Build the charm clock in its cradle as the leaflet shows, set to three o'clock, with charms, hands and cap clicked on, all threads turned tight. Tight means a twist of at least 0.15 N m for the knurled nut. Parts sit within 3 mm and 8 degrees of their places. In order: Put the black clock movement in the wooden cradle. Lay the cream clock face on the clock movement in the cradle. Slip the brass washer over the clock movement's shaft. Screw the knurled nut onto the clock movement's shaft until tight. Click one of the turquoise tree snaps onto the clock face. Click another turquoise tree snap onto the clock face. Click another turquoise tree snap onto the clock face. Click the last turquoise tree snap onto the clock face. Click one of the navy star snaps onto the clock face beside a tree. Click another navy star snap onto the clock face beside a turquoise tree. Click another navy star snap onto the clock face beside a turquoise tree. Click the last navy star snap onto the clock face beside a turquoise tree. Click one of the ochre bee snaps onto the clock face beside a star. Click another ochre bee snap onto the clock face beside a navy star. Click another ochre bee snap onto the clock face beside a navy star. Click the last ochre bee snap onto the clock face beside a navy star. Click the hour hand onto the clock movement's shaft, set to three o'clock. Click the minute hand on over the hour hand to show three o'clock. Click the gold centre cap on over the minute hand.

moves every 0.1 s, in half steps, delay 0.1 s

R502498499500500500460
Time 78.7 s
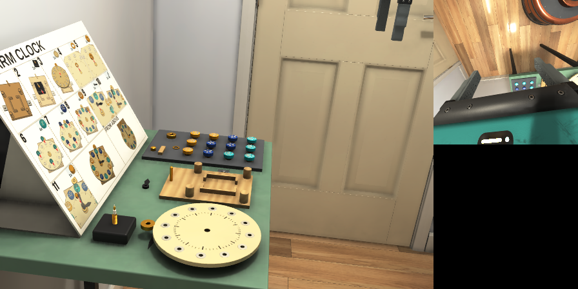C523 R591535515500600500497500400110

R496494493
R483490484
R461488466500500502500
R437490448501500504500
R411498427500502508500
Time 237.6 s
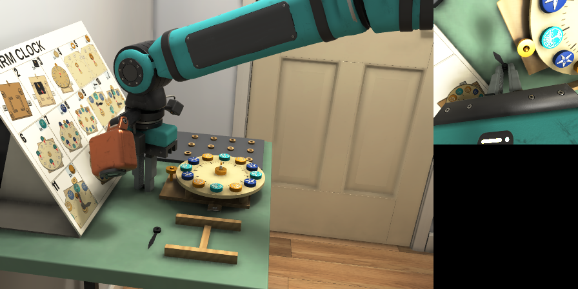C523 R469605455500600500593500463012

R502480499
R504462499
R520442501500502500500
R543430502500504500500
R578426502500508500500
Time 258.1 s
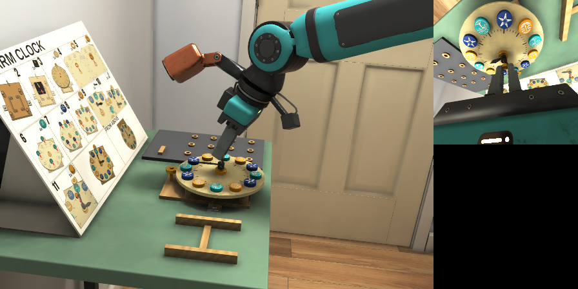C523 R503587459463592515463500407011

R502510500
R500510498
R499510498
R499512498
R498514500
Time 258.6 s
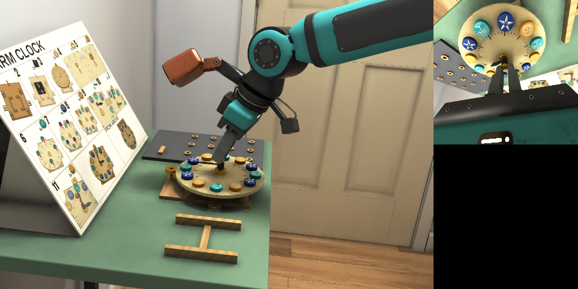C523 R503589459462591515463500407011

R498512500
R500508500
R500502498500500500500
R502498499
R502496499
hold
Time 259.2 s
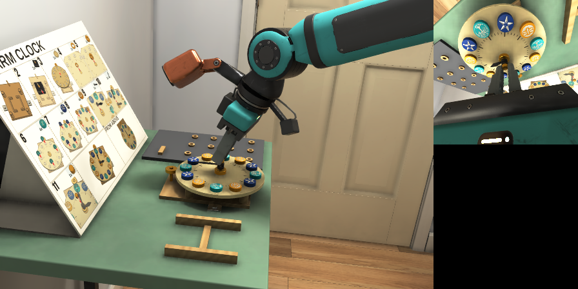C523 R503589459463592515463500407011

hold
R500496498500500500529
hold
hold
hold
R505490497500500498500
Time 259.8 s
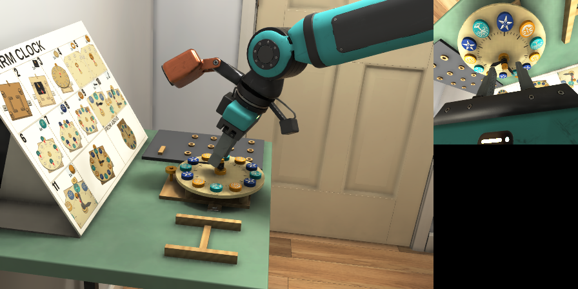C523 R503589459463592515463500407040

R507478498498500493500
R511460497494500484500
R517440496490500475500
R529426493487500468500
R541416491486500464500
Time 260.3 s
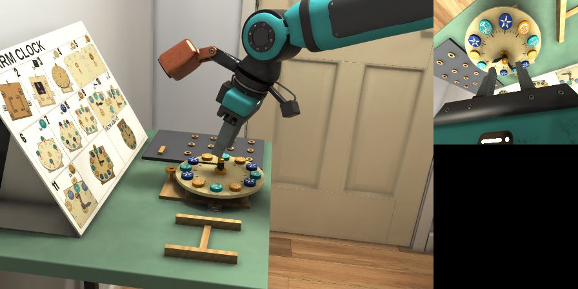C523 R505581459474596510463500407040

R550418489486500464500
R549428491488500466500
R541442491488500472500
R532456493491500479500
R522468495493500486500
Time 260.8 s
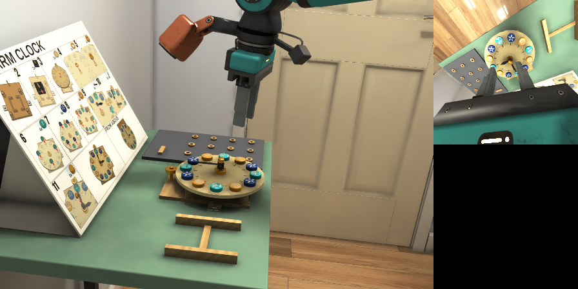C523 R514567457496600502463500407040

R513482497
hold
hold
hold
hold
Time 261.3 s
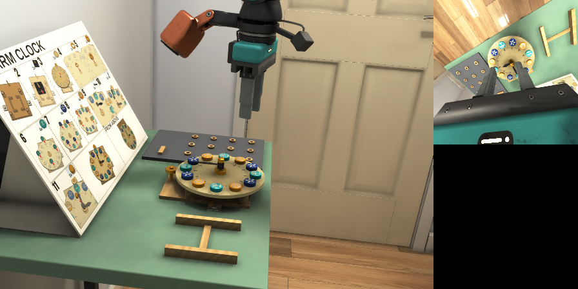C523 R515565457499600500463500407040

hold
hold
hold
hold
hold
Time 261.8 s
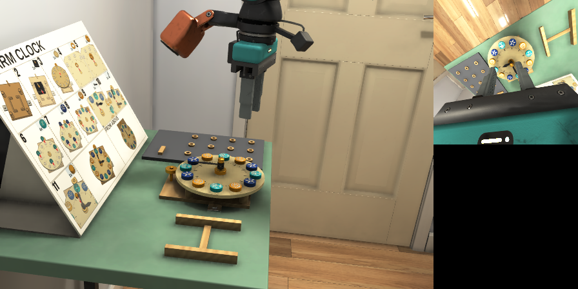C523 R515565457499600500463500407040

done
